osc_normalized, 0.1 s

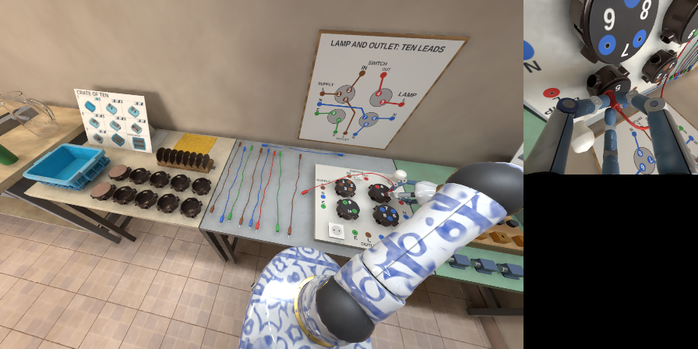R 511 -295 94, 41 49 -77, 39 67 63, 14, tips 0 -10 143, 15 8 145, -15 8 145. Base. Head 12 52. Camera 14 166 716, 61 12 -78, 20 -98 0

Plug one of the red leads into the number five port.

[-0.022, -0.040, 0.069, 0.000, 0.000, 0.000, 0.76, 0.000, -0.019, 0.003, 0.000, 0.000, 0.000, 0.000, 0.000, 0.000, 0.000, 0.000, 0.000, 0.000, 0.000]
